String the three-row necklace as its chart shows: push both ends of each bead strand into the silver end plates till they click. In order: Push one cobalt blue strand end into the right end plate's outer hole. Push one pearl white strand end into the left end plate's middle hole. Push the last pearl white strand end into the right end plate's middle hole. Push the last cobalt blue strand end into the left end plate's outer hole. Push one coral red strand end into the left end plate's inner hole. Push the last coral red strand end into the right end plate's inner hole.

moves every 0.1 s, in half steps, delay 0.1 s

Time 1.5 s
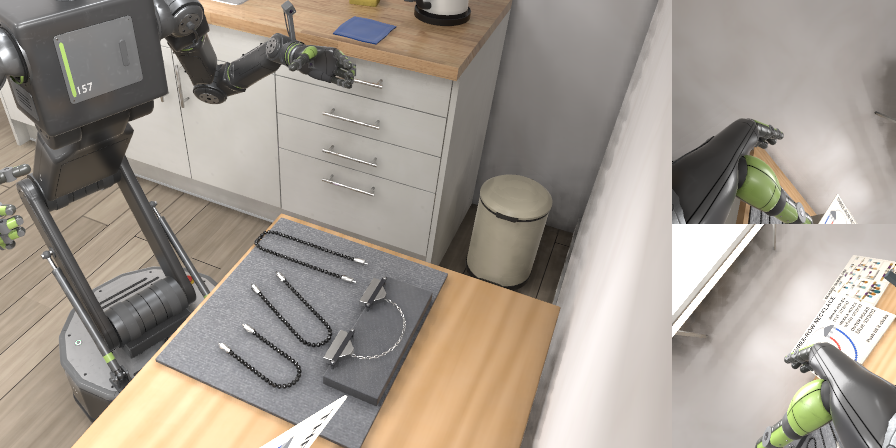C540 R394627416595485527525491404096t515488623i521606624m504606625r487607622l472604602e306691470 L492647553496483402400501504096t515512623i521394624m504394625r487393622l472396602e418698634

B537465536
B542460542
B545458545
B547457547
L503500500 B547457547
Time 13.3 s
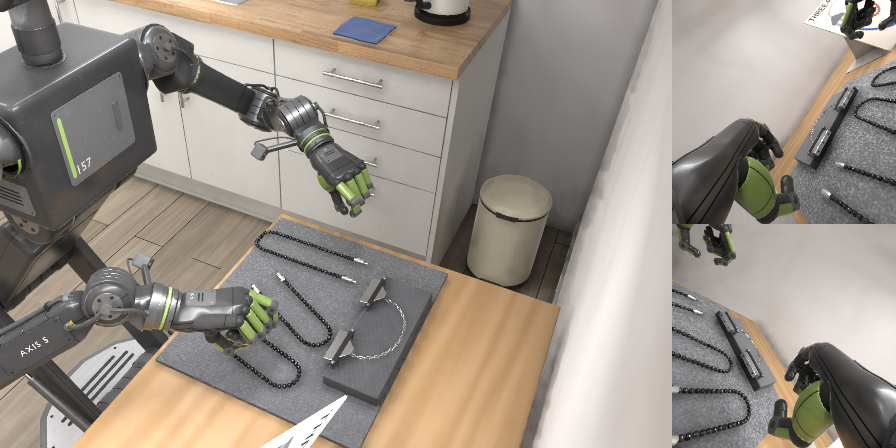C540 R473680399553585492584450522014t517527606i518568607m506544575r490540566l479539559e361675370 L508680471539585464463550579013t517473606i517433608m506456574r490460566l479461560e458682573

hold
hold
L496498502
hold
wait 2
L500508491510516502500t500499500i500501500
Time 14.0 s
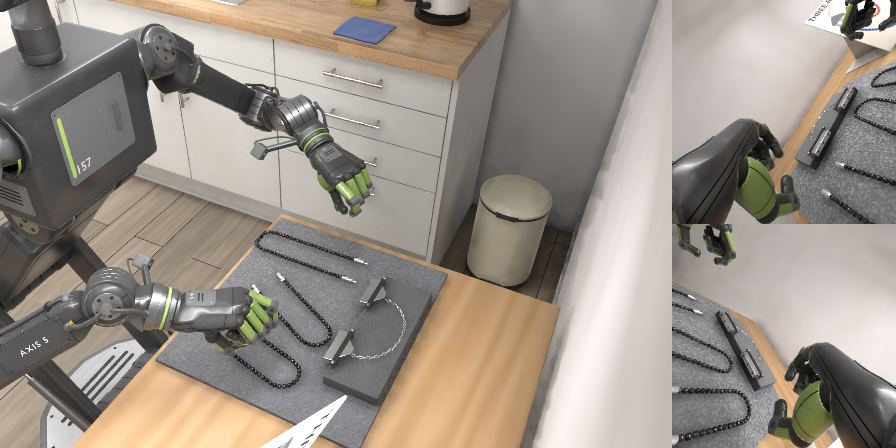C540 R473680399553585492584450522014t517527606i518568607m506544575r490540566l479539559e361675370 L507680471539585464463550579013t517473606i517433608m506456574r490460566l479461560e458682573

L502520481520532504500t501495498i501505498m500500498r500500498l500500498
L504528476526542503500t500498499i500502499m500500499r500500499l500500499
L504532471529550506500t501495498i501505498m500500498r500500498l500500498
L505534469532554507500t500500501i500501501m500500501r500500501l500500501e550472443
L502534468532554507500t500497499i500504499m500500499r500499499l500500499
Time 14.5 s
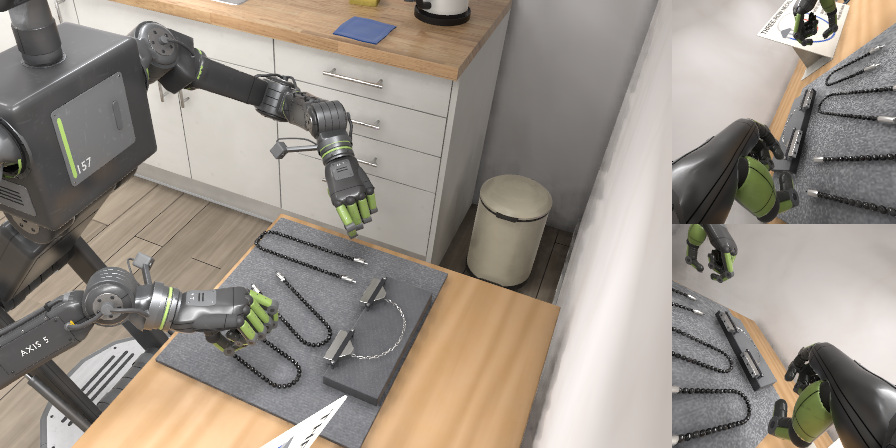C540 R474680399553585492584450522014t517527606i518568607m506544575r490540566l479539559e361675370 L508688466524593473493530595007t518469605i518437606m506456573r490460565l478461558e468673569

L502534466531554505500t500502502i500498502m500500502r500500501l500500501
L502532466531552505500t500502501
L499530470527546505500
L498524477522538505500
L499512489514522502500
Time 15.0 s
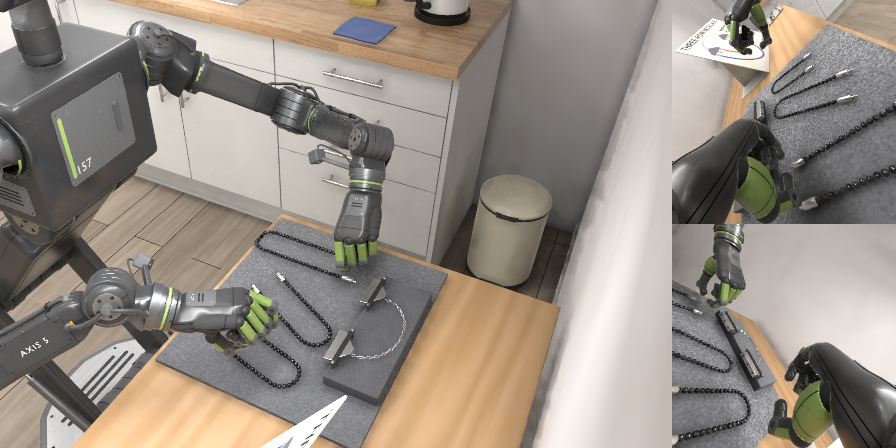C540 R474680399553585492584450522014t517527606i518568607m506544575r490540566l479539559e361675370 L508698457510599492538504592009t518470606i518436608m506457575r490460566l478461559e479667547

hold
hold
hold
hold
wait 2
L500498500
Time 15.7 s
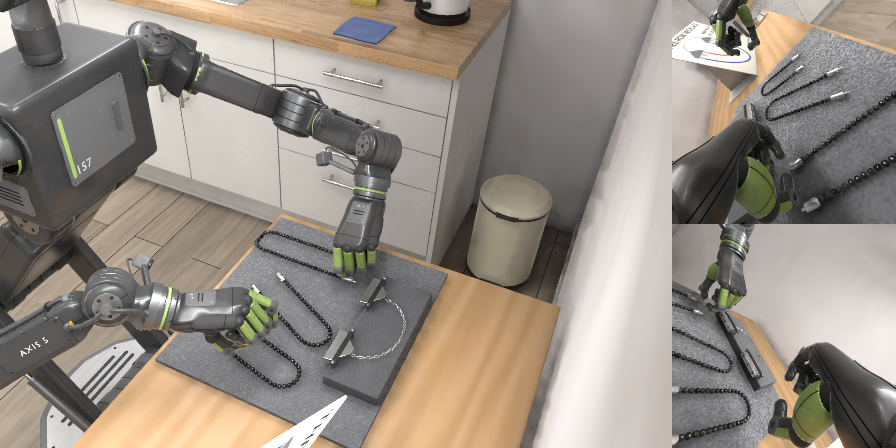C540 R473680399553585492584450522014t517527606i518568607m506544575r490540566l479539559e361675370 L508698457509599495544500590009t518470606i518436608m506457575r490460566l478461559e480665542

hold
hold
hold
L493510499500502500500
L488524494
L488530493
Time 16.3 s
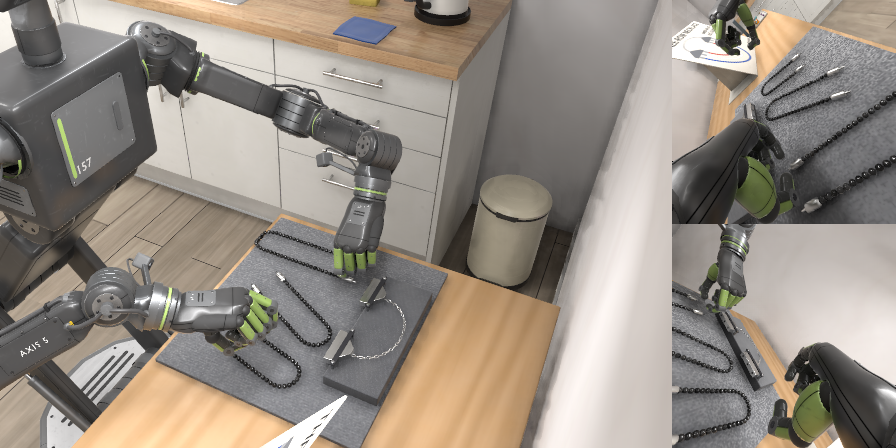C540 R473680399553585492584450522014t517527606i518568607m506544575r490540566l479539559e361675370 L508699456509599495544500590009t518470606i518436608m506457575r490460566l478461559e480666541

L491528495500502500500
L495522498
L496516502
L497508504
Li499500500
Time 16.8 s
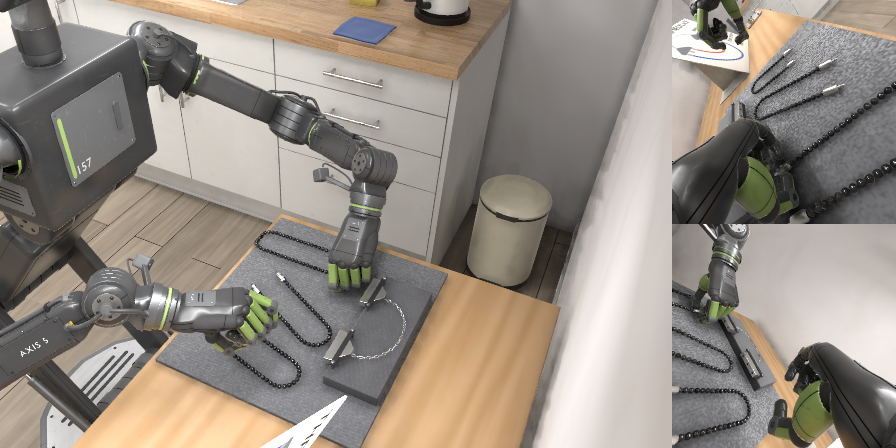C540 R473680399553585492584450522014t517527606i518568607m506544575r490540566l479539559e361675370 L506706455509599495545501589009t518470606i518436608m506457575r490460566l478461559e478669540

Lt500495500i500504500
hold
Li500504501
Li500504501
Lt500499500i500504501
